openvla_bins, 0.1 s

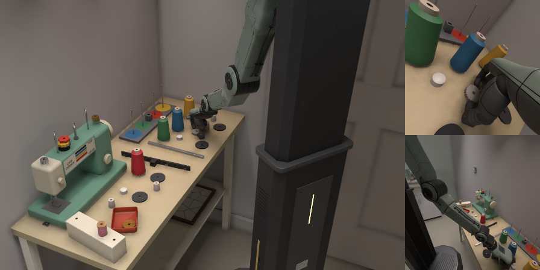R -25 -9 2075, -2 81 59, -34 -56 76, 28, tips 21 24 129, 22 89 132, 8 53 88, -13 49 79. Base. Camera 1102, 0 -84 -54

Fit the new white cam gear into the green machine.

128 128 128 128 128 128 16 128 130 127 128 126 127 128 128 127 128 128 128 128 128 128
